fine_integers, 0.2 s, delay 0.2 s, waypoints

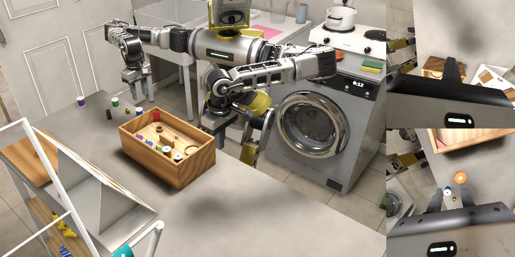R 297 -266 154, 1 0 -100, 98 -21 1, 39. L 473 197 202, 0 0 -100, 98 -20 0, 0. Base. Camera 1171 576 852, -67 -45 -59, -53 85 -5
29666,-26637,15424,24381,19783,102,3925,47295,19669,20186,24321,19815,25,0,0,0,0

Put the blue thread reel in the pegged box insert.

25651,-32245,14073,24507,19855,-143,3925,47288,19666,20196,24317,19824,40,4,-3,-5,-1
